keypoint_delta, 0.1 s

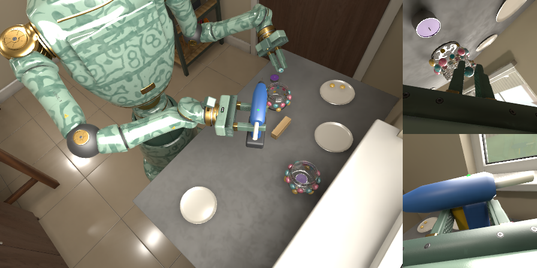R 73 589 398, 98 0 -20, -20 0 -98, 51. L 187 730 715, 30 50 -81, 69 -70 -18, 18. Base. Camera 1625, -13 84 52, 99 16 0

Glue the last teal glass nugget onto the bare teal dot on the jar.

R500500500499499496501499505 L499505498497502501504496499 B500500500
